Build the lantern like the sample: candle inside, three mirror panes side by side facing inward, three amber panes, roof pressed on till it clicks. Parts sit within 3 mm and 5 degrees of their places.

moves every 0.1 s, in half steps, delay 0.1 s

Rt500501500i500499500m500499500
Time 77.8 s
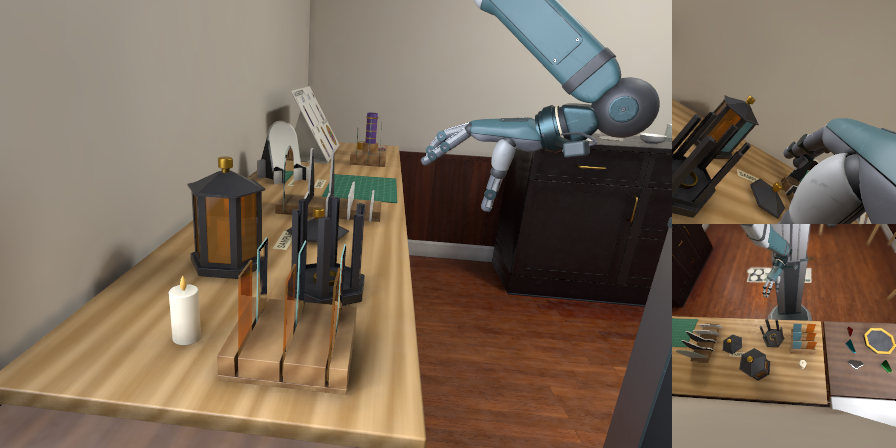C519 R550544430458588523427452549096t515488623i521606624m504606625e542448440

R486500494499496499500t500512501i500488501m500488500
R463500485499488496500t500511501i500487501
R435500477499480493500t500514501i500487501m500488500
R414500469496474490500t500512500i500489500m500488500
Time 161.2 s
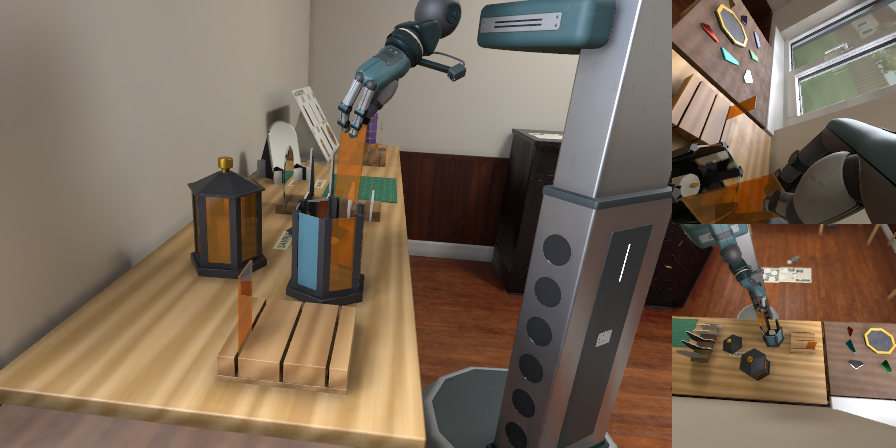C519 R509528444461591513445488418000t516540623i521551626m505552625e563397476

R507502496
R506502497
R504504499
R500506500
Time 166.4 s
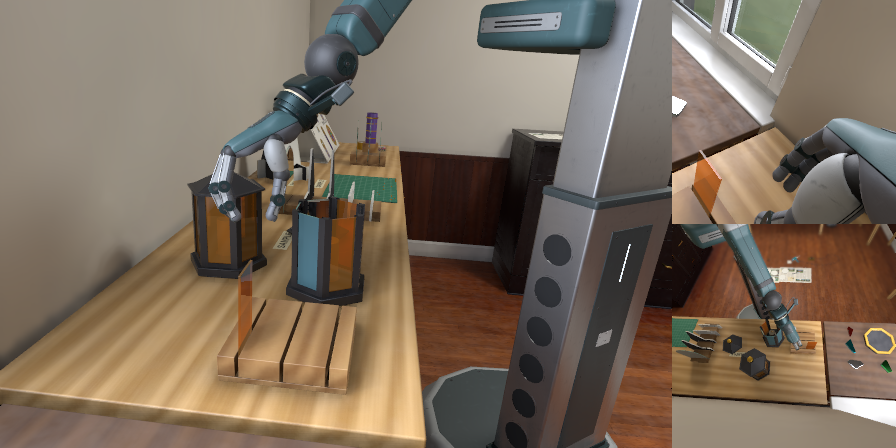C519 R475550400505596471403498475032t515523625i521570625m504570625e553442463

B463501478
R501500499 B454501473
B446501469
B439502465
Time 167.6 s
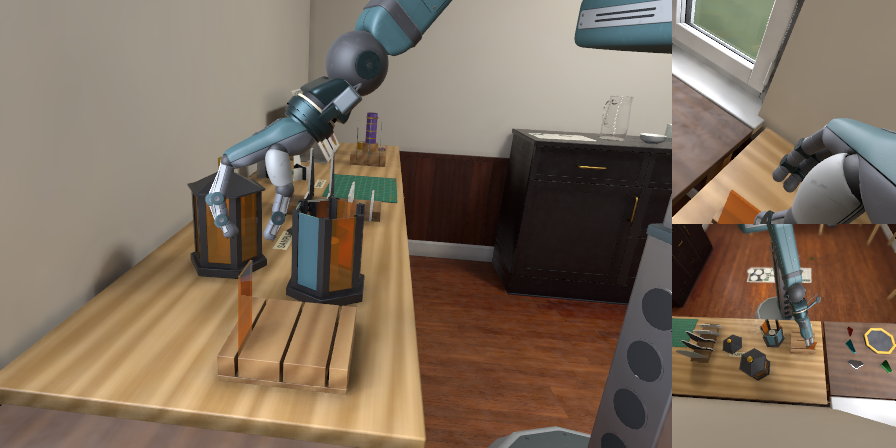C519 R477550383496596471400498505032t515523625i521570625m504570625e570442418

B464501479
B474501484
R500498500 B485501490
hold
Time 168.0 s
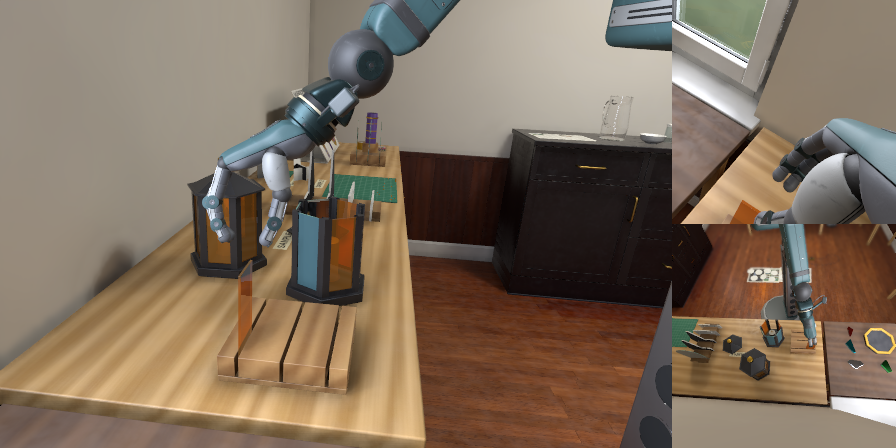C519 R477550380495596472401498511032t515523625i521570625m504570625e571442411

hold
R500500503
hold
hold
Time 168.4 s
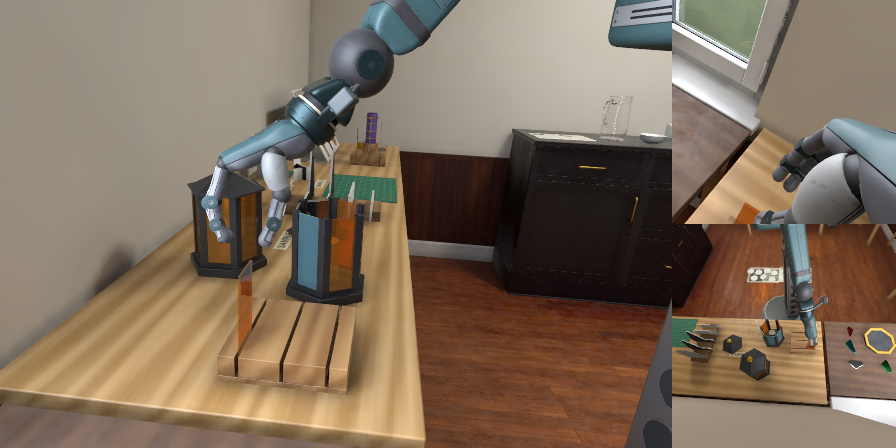C519 R477550379495596471401498511032t515523625i521570625m504570625e572442410

hold
hold
R500526500t500505500i500496500m500495500 B500500500
R500550497
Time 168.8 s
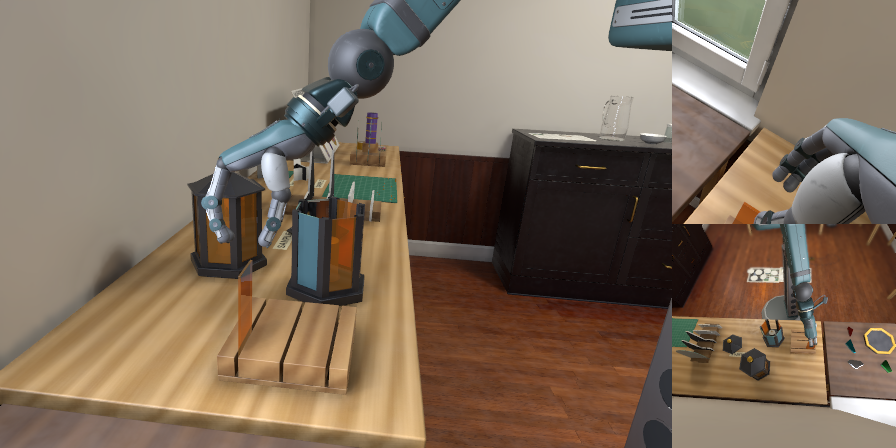C519 R477550379495596471401498511032t515523625i521570625m504570625e572442410

R500562497t500505500i500496500m500495500
R499554499t500505500i500496500m500495500
R500534500t500505500i500496500m500495500
Rt500504500i500496500m500495500
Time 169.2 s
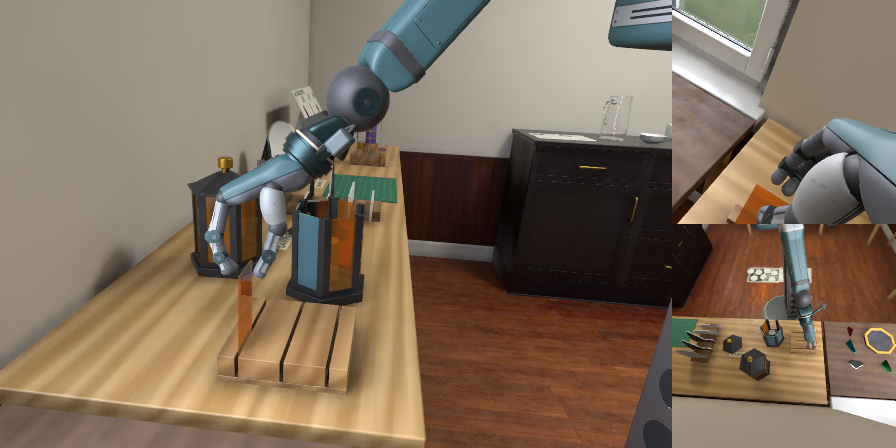C519 R476562379495596471401498511021t515529625i521566625m504565625e572454410

Rt500505500i500496500m500495500
Rt500505500i500496500m500495500
Rt499505500i500495500m500495500
Rt499505500i500495500m500494500
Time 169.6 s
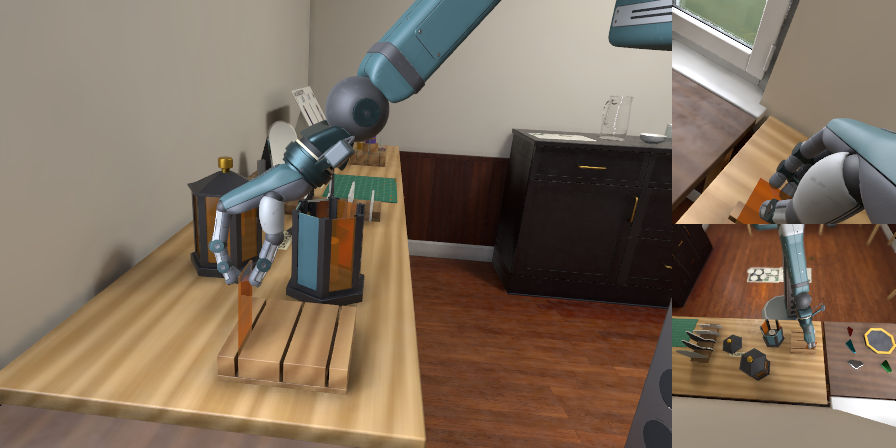C519 R476563379495596471401498511009t516535625i521561625m504558626e572456410

Rt500505500i500495500m500494500
Rt500505500i500495500
Rt500500499i500495500m500500499
Rt500504499i500498500m500497499
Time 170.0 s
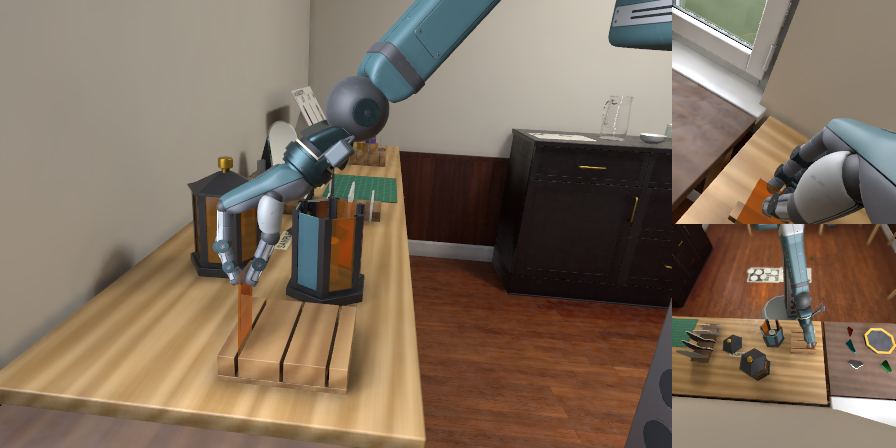C519 R476563379495596471401498511001t515539625i521555626m504554627e572456410

Rt502522492i499489495m501491496
Rt505538480i498479488m501486492
R500496500t508547469i498472482m501482489
R500480500
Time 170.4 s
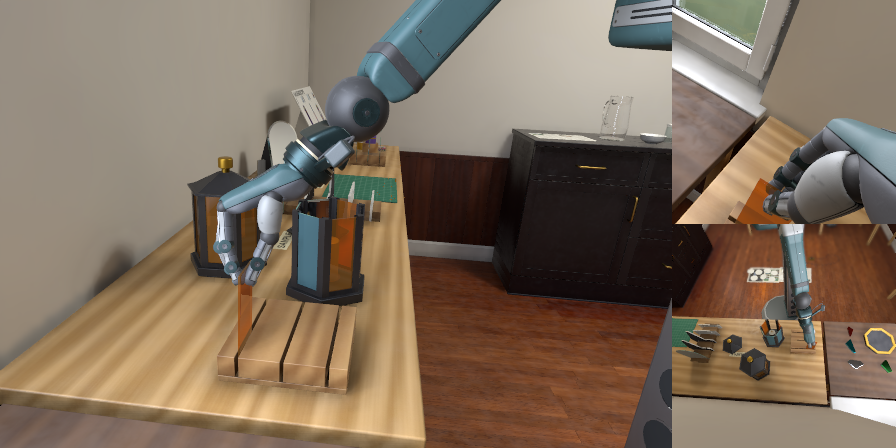C519 R476563379495596471401498511000t515541625i521553625m504553626e572456410

R501458499t507545470i497472483m502481489
R503442500
R503432500
R500418500
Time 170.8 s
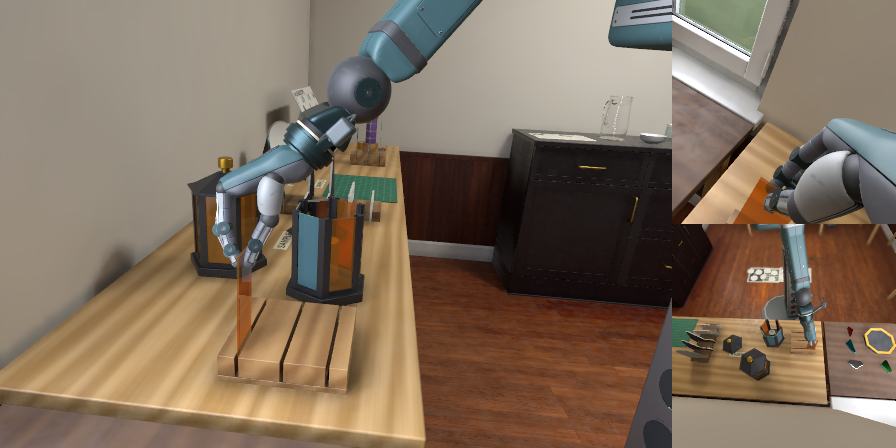C519 R476556379494596471401497511000t515542624i521553625m504553626e572448410

R500402500
R500394500
R503392503
R518408516500502500500
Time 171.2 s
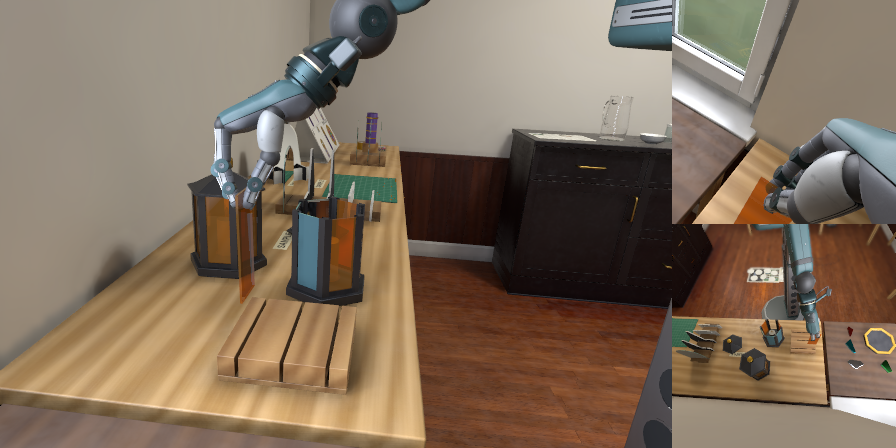C519 R476536379494596471401497511000t515542624i521553625m504553626e573430411

R538428533500504500500
R560460553500506500500
R576486566499508501500
R581498572500508503500
